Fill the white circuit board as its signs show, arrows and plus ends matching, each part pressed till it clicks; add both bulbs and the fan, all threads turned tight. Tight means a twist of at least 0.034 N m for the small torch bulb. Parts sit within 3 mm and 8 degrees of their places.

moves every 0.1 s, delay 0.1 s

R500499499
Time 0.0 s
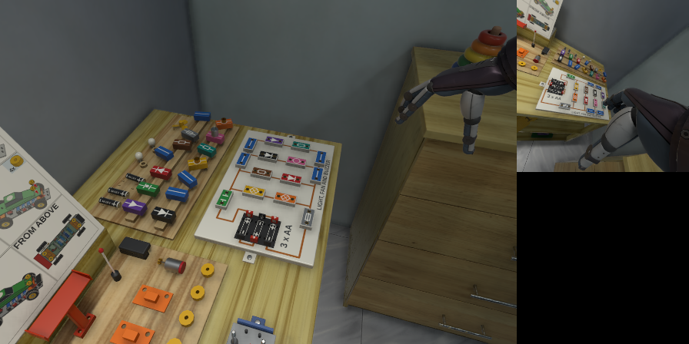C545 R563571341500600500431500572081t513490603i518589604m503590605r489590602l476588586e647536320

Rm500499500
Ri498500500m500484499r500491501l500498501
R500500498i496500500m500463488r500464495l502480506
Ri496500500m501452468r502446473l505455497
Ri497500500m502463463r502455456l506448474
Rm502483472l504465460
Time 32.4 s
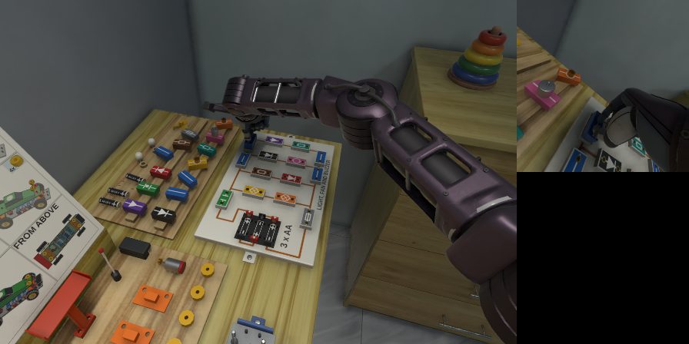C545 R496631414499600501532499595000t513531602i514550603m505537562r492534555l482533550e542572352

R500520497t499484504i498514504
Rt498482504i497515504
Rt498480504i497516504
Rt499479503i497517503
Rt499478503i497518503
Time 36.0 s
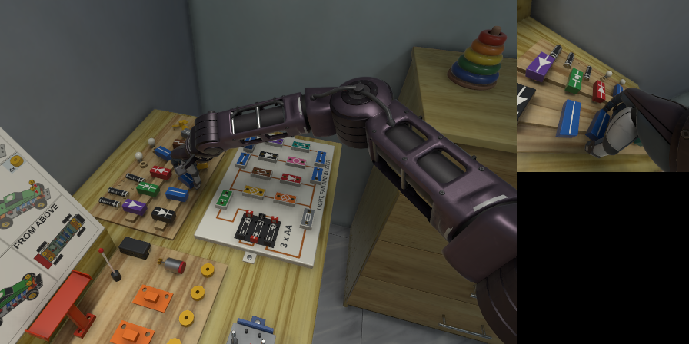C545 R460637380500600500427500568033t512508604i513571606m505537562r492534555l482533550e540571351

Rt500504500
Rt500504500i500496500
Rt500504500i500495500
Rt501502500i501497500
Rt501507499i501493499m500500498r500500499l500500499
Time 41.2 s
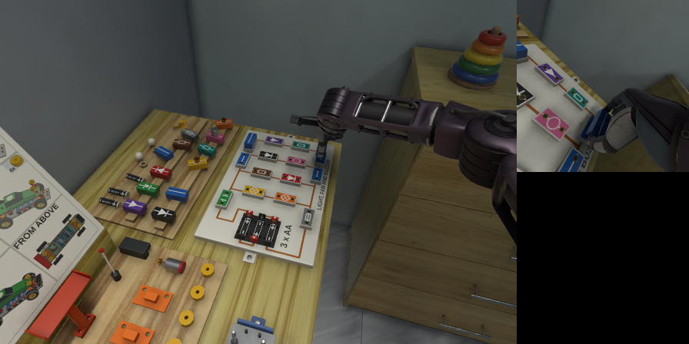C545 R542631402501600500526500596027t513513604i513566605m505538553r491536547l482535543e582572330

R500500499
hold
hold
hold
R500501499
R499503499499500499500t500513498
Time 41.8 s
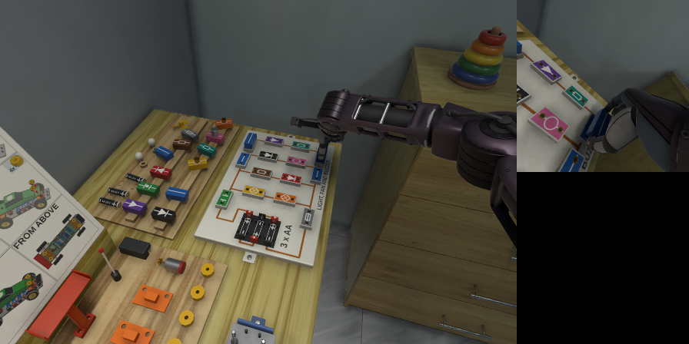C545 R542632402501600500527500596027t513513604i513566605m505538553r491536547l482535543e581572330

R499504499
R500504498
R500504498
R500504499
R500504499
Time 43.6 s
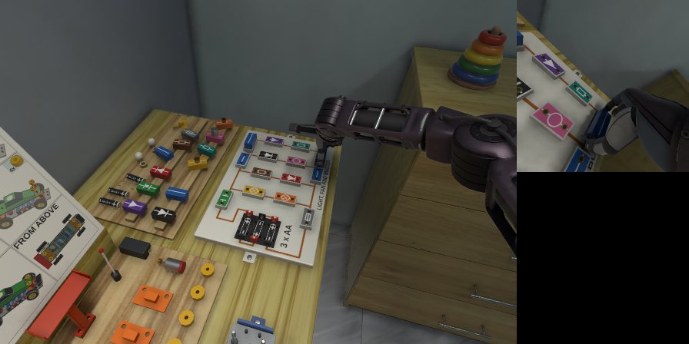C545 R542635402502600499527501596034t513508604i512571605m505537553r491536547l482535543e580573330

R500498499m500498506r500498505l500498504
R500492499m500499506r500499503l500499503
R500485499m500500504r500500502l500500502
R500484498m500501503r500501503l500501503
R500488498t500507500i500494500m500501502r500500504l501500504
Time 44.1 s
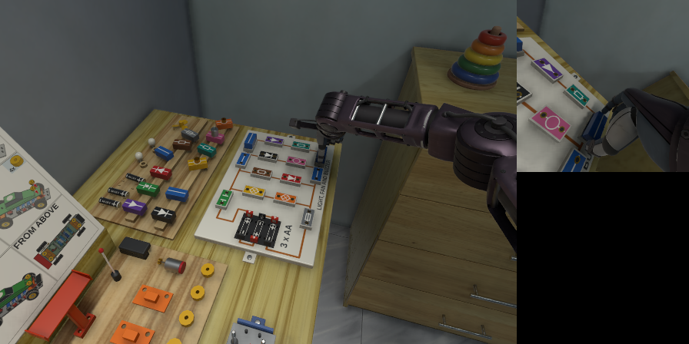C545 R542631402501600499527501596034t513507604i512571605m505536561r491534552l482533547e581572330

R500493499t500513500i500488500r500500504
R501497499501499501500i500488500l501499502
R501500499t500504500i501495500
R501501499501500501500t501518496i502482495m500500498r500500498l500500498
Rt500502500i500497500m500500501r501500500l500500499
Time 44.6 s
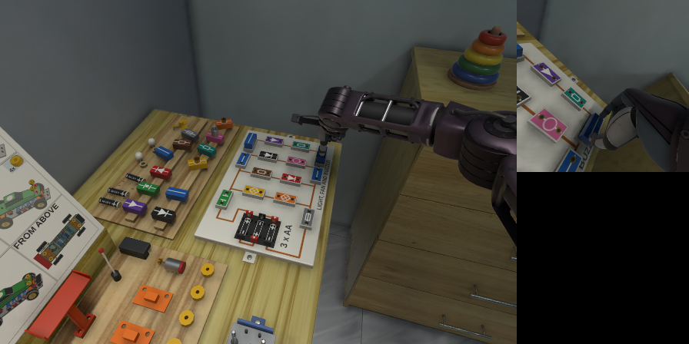C545 R542630402500600500526500597015t513520604i513558605m505537562r491534555l482533550e582571330

R499501498t500503499i500495499m500500501r501500500
R500504498t499494502i499507502r500500501l500500501
R500507497
R500509497
R500513497i499504501
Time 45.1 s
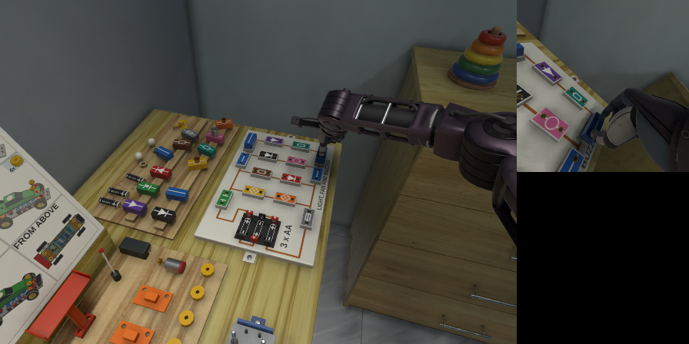C545 R542631401500600501526499597009t513525604i513556605m505537563r492534555l482533550e582572330

R500516496t500495501
R500520496t500493501i500503501e498502501
R500521497t500491502i500502501e498502500
Rt500489502e497503501
Rt500498501i500496500m500500499
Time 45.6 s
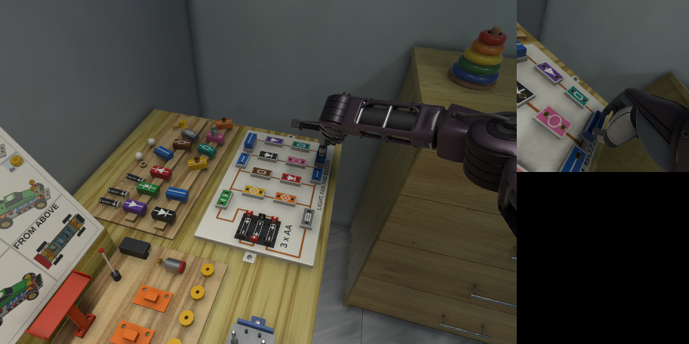C545 R541631400499600503526497596008t513528603i513559605m505537563r492534555l482533550e582572330

Rt501507498i502487497m500500497r500500498l500500498
R501519499t502511497i503483496m500500498
R501514501t501506499i502487498
R501508502t500494501i500496500m500500501r500500501l501500501
R500504501t499483504i499504502m500500502r500500502
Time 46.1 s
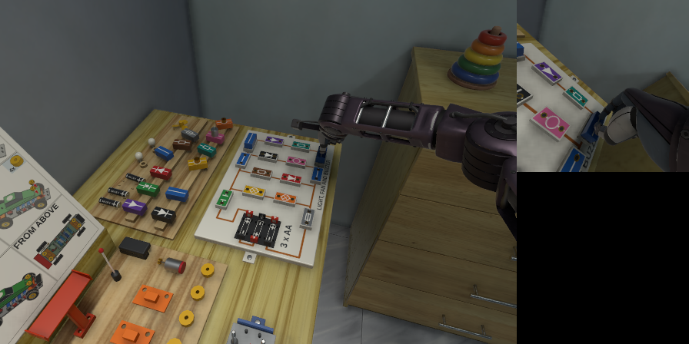C545 R542631402500600502526498596000t513534601i513555603m505537561r492534554l482533548e582571330

R500500500t499484503i499507502
R499494498498498500500t499485502i499509502l500500501
R496488496499495500500t499484501i499511501
R486481489500488500500t500482500i500516500
R476477482500481500500t500488500i500511500
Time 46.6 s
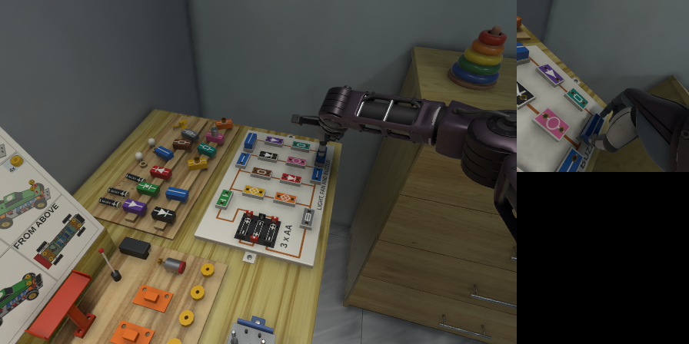C545 R539627400500600500518500598028t512512604i512567606m505537562r492534556l482533550e584570330

R469478478500476500500t500494500
R467481477500475500500t500499500i500501500
R472486481500479500500
R479490485500485500500
R489494492499492501500
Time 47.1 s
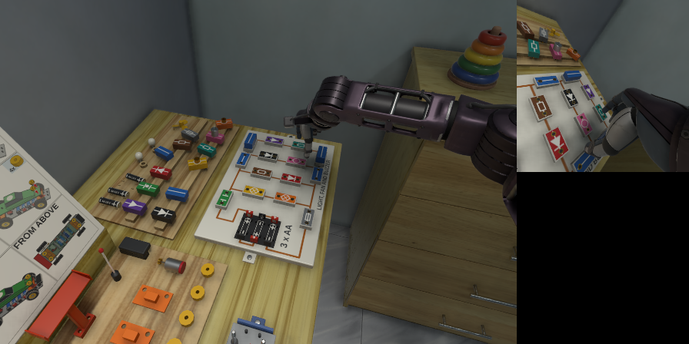C545 R525618391500600501481499598038t512505604i512573606m505537562r492534556l482533550e586568330

R496497496
hold
hold
hold
B500494504
B500485512
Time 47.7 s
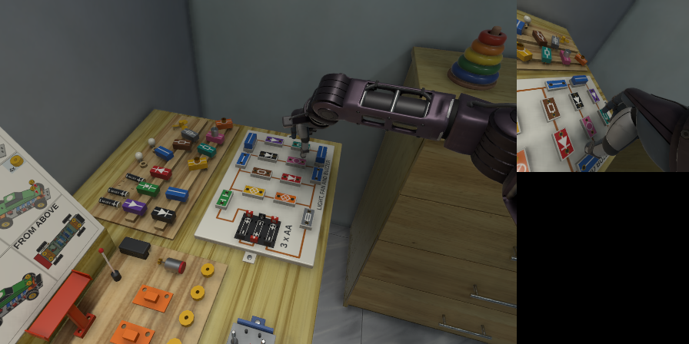C545 R523617390500600500478500598038t512505604i512573606m505537562r492534556l482533550e586568330

B501474521
B502464528
B502455535
B502449540
B503444544
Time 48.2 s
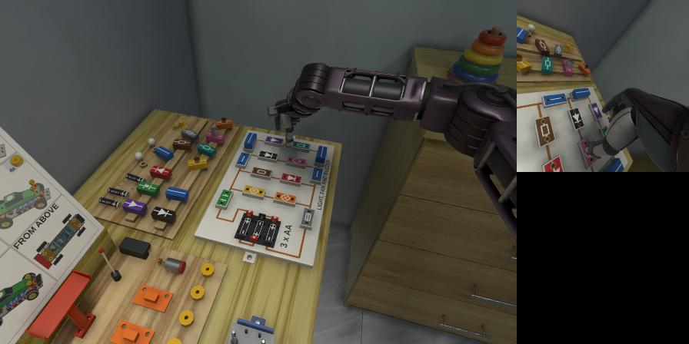C545 R512618402500600500468500595038t512505604i512573606m505537562r492534556l482533550e580568349

B504443545
B504443546
B503444545
B502448541
B502455535
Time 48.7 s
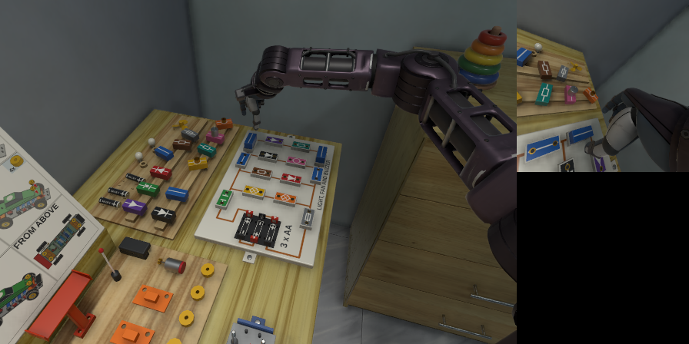C545 R492618418500600499453500588038t512505604i512573606m505537562r492534556l482533550e568568376

B502463529
B501472522
B501483514
R501499499501500500500 B500493505
hold
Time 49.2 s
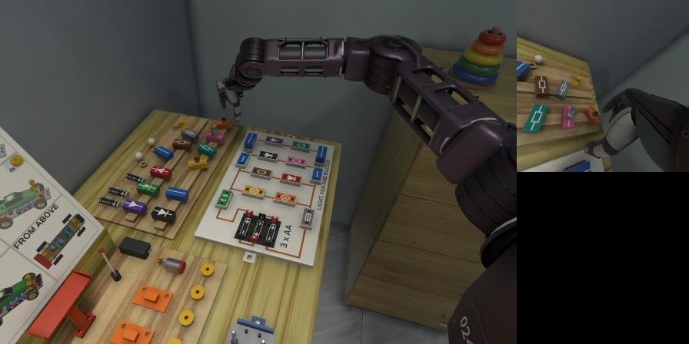C545 R482618423500600500447500585038t512505604i512573606m505537562r492534556l482533550e562568387

hold
hold
hold
hold
hold
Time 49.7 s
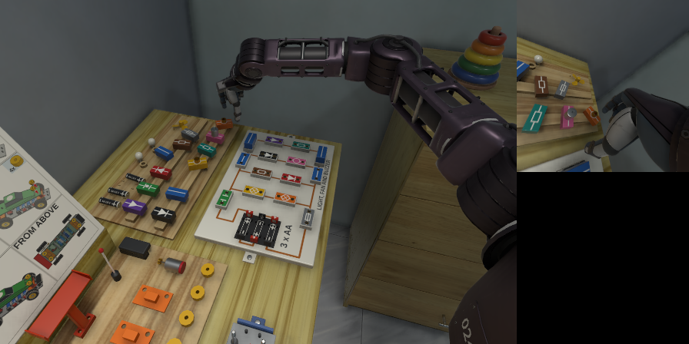C545 R483618423500600500447500585038t512505604i512573606m505537562r492534556l482533550e562568387

R499500497500499500500
R491504488500491500500
R481510477500482500500
R472516467500475500500
R468520462500471500500
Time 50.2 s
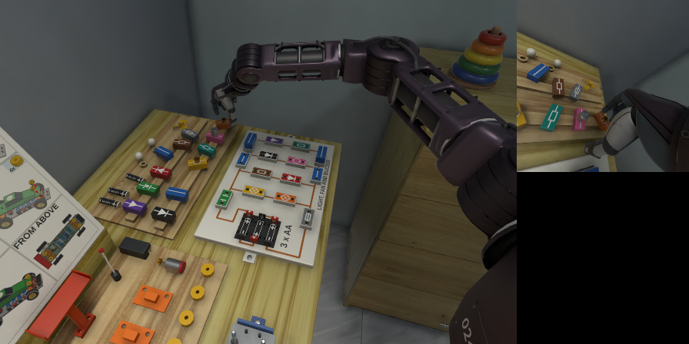C545 R476622415500600500430500571038t512505604i512573606m505537562r492534556l482533550e559569386

R474523469500475500500
R483522480500482501500
R493514490500491501500
hold
hold
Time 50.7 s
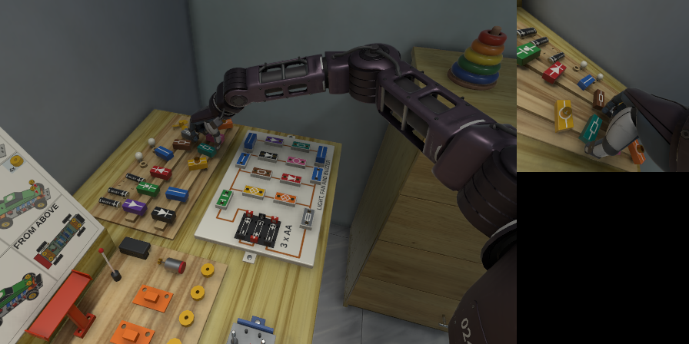C545 R468630406500600500413500550038t512505604i512573606m505537562r492534556l482533550e553572385

hold
R500505500
R501510500
R501512499
R501511499500499500500t500505500i500496500
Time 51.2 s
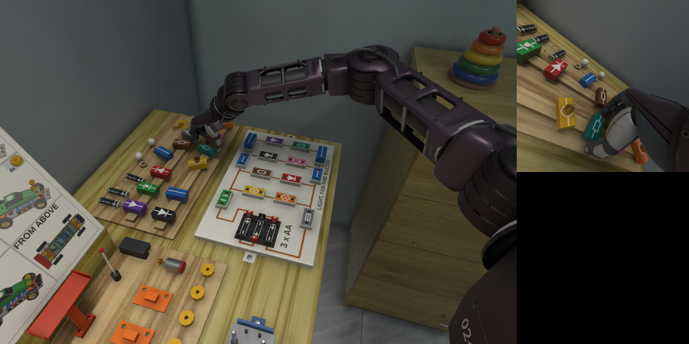C545 R468634406500600500413500550038t512505604i512573606m505537562r492534556l482533550e553573385

R500509499
R500506499t500505500i500496500
Rt500504500i500496500
Rt500504500i500496500
Ri500495500
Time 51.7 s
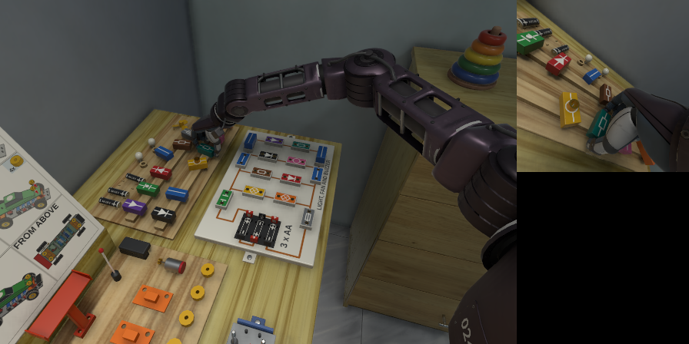C545 R468637406500600500413500549028t512511605i512567606m505537562r492534556l482533550e552574384

Rt500501500i500498500
R501498499t501505499i501494499m500500499r500500499l500500499
R501493499t501510499i501490499m500500497r500500497l500500498
R500486499t501512498i501489498
R500476499t501514498i501488498m500500497l501500498
R501467499m500500497r500500498l501501498e504488501
R505460502500495500500i501487498r500500498
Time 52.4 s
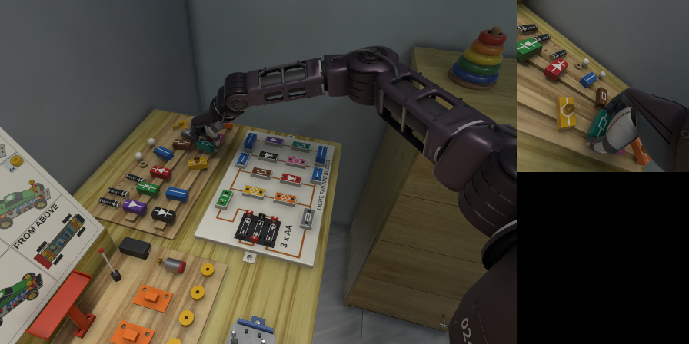C545 R468630407500600500413500549027t513512604i512566605m505537559r492534553l482533548e554571385

R509458506500489500500m500500497r500500498l500500498
R511468509500488500500
R511478509500489500500m500500497r500500498l500500498
R507490505500493500500
hold
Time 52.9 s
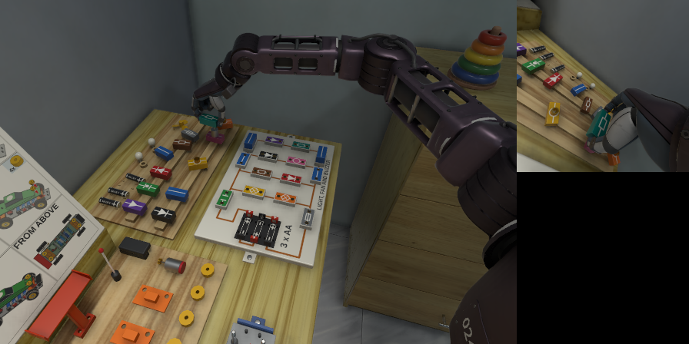C545 R472614410500600500406500534027t513512604i512566605m505537555r492534550l482533545e559568386

Rt500513498m500501498r500501498l500501498
hold
B500501499
B500507491
Rr499501499l500501500 B500518475
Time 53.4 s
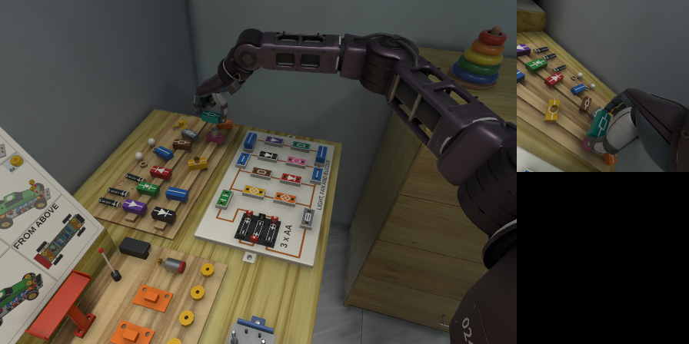C545 R473614411500600500406500534027t512512604i512566605m505538553r492535548l482535543e560568386

B501530457
B501540443
B502547435
B502549432
B502546435
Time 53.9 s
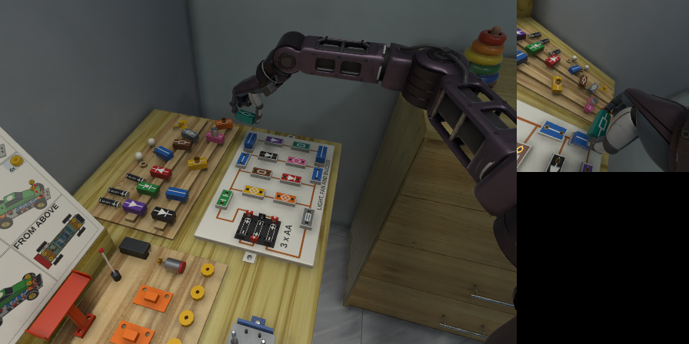C545 R500614410500600500415500552027t512512604i512566605m505538553r491535547l482535543e580568369

B502541442
B501532455
B500519472
hold
hold
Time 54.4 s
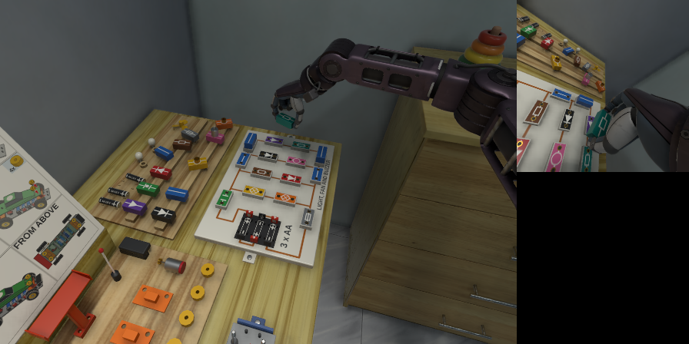C545 R518614408500600500423500564027t512512604i512566605m505538553r491535547l482535543e592568356

hold
hold
hold
hold
hold
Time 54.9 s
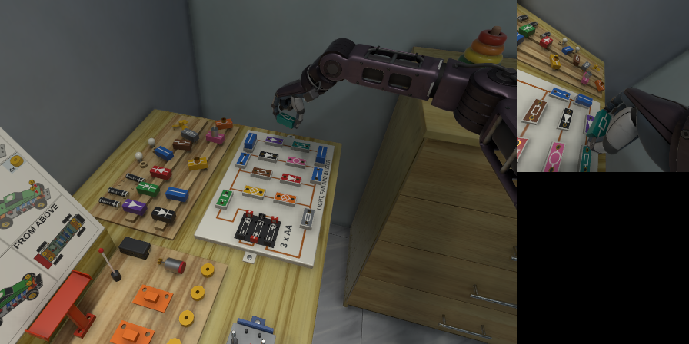C545 R518614408500600500423500563027t512512604i512566605m505538553r491535547l482535543e592568356

R509508503500493500500
R518517507500485500500
R526526510500477500500
R527531511500474500500
R520530509501479501500
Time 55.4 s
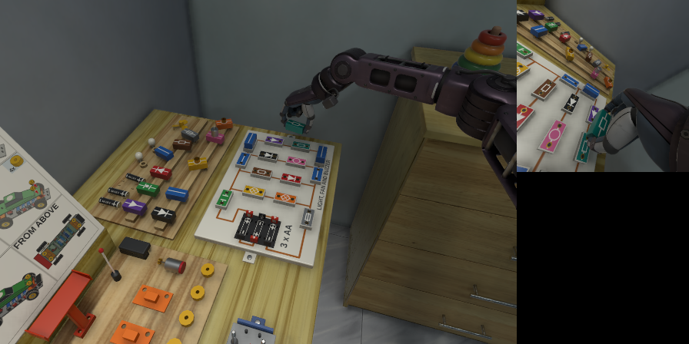C545 R527624412500600499408500539027t512512604i512566605m505538553r491535547l482535543e593572356

R511524504501486501500
R504514500
hold
R500500499500499499500
hold
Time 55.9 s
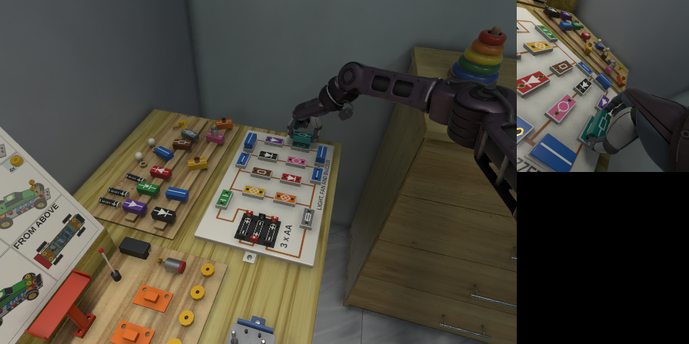C545 R530631414499600500404500527027t512512604i512566605m505538553r491535547l482535543e591575356

hold
R500502498
R500504498501501499500
R500505498
R500504499
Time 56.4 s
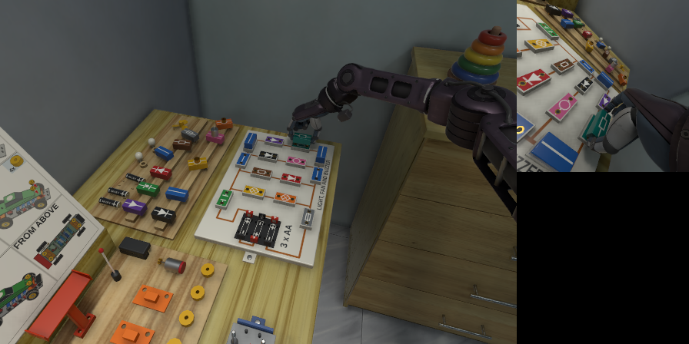C545 R530633413501600500404501527027t512512604i512566605m505538553r491535547l482535543e591576356

R500504499
R500504499
R500504498
R500503498
hold
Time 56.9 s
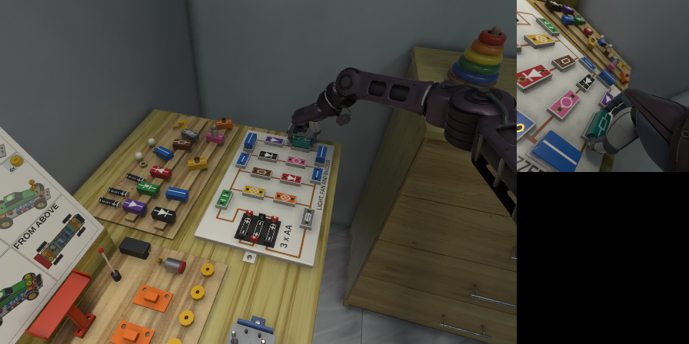C545 R530635414501600500404501527027t512513604i512566605m505538553r491535547l482535543e590576356

R500500499
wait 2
Rt500510499i501490499r500501500
Rt500503500i501497500r500501500
Rt500499500i500501500r500499500
Rt500497500i500503500r500499500
Rt500496500i500504500
hold
Rm500499502r500500501l500500501
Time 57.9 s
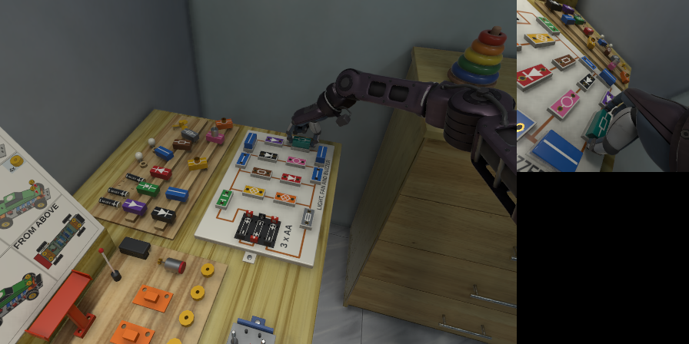C545 R530635414501600500404501527032t512509604i512570605m505538553r491535547l482535543e590577356

Rm500499506r500498503l500498504
R500498498t501499500m500499507r500499505l500499503
R500492498m500499506l501498504
R500486499m500500504r500500502l500500502
R500485499m500500503r500500502
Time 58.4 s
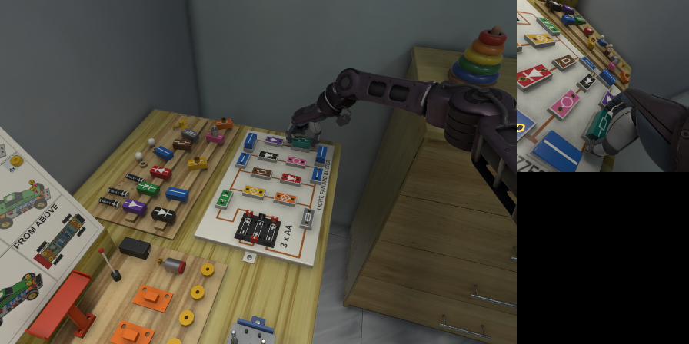C545 R530633413501600500404501527034t513507604i512571605m505536560r491534552l482534547e590576356

R500488499t500507500i500494500r500500503l500499503
R500493499t500513500i500488500r500500503
R500497499500500501500i500488500l501499502
Rt500505500i501495500
R501500499t501518495i502482495m500500498r500500498l501501498
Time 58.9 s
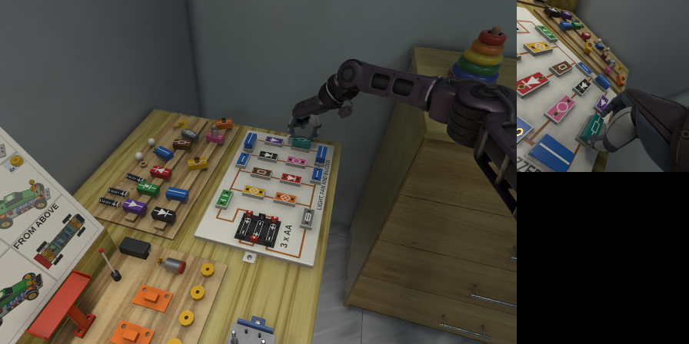C545 R530630414500600500404500527018t513518604i512560605m505536562r491534555l482533550e591575356

R501501499t500501500i500497500m499500500r500500501l501500500
R500502499t501516496i502482495m500500499r500500499l500500499
R500504499t499494502i499506502m500500501r500500501l500500501
R501506499i499506501
R502508498
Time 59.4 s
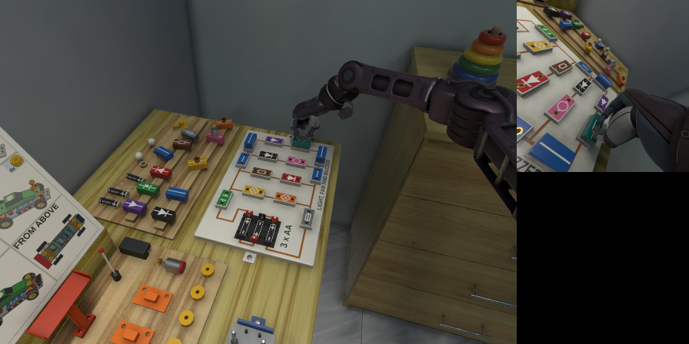C545 R530631414500600500404500528001t513529602i514548603m505536562r492534555l482533550e591575356

R503511498t499491502i499510502
R504515498t500490502i499509502
R504519498t500488503i499510503
R504520498499499498500t500486503i499510502
Rt500484503i499511502
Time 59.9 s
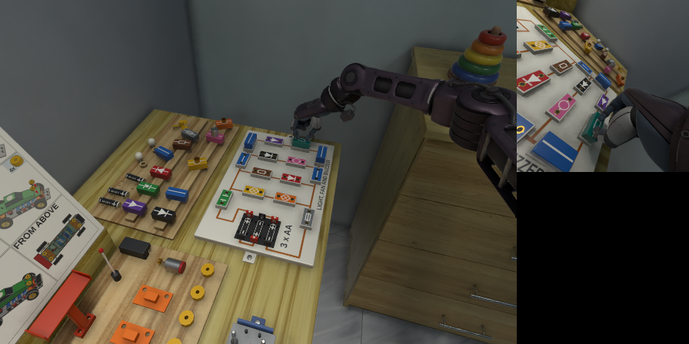C545 R531631413497600501404497528003t512529602i513553604m505536562r492534555l482533550e591576356

Rt501482503i500511502
Rt501480503i500511502
R501519500t501477503i500514502
R499514500t501476503
R498509500t501475502i499515502
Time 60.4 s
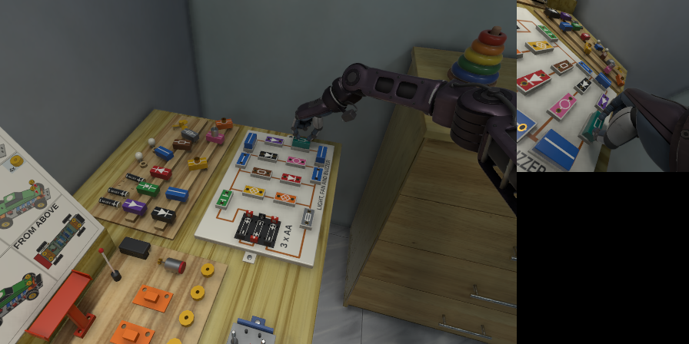C545 R531631413498600501404498528008t513526603i513556604m505536562r492534555l482533550e591576356

R497505500t501476502i499515502
R497502500t500498500
R496496499500501499500t500512500
R493488498500503499500t499502499i499526498
R488477495500508499500i500512498e503488501
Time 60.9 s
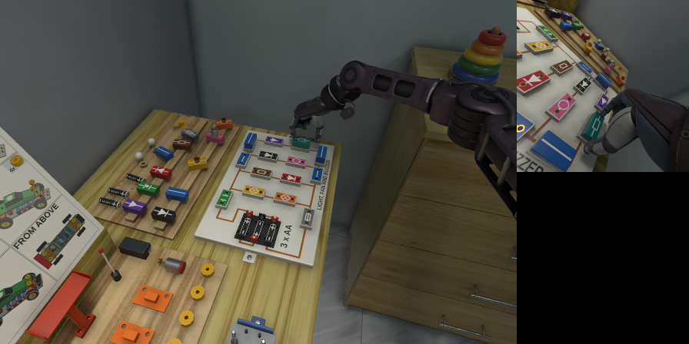C545 R530630414499600500404499528030t513511605i513570607m505536562r492534555l482533550e591575356

R482470491500512500500i500502499
R481473491500511500500i500493500
R484480493500509500500i500494500
R490489495
R496496497i500498500
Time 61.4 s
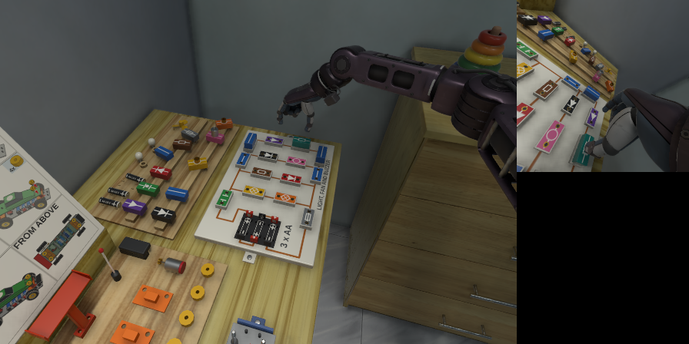C545 R522618411500600500410500544038t512505604i512574605m505536562r492534555l482533550e591570356

hold
hold
B500497503
B499490511
B499480523
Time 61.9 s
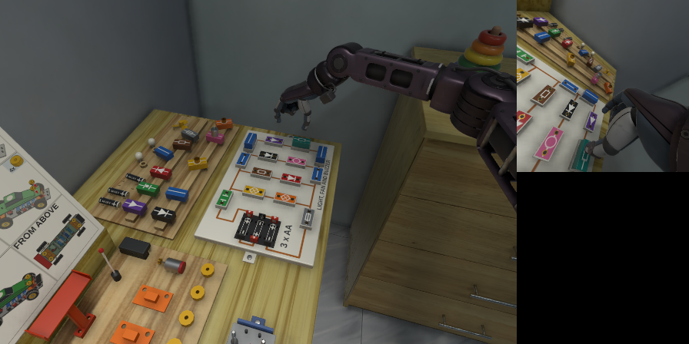C545 R520617411500600500410500543037t512505604i512573605m505536562r492534555l482533550e591570358

B499470536
B499461546
B499452556
B500447562
B500443567
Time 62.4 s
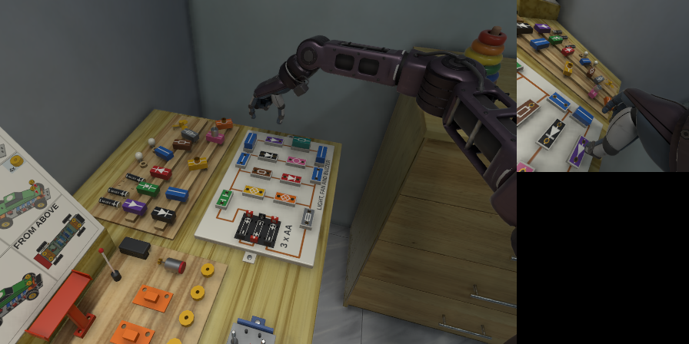C545 R500618417500600500404500527037t512505604i512573605m505536562r492534555l482533550e578570377

B500442568
B499442568
B500444566
B500450560
B500457551
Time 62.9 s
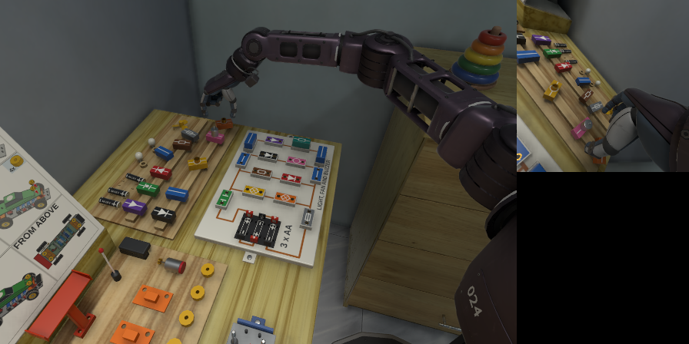C545 R471618420500600499400500503037t512505604i512573605m505536562r492534555l482533550e556570399

B499464542
B499474531
B499484519
hold
hold
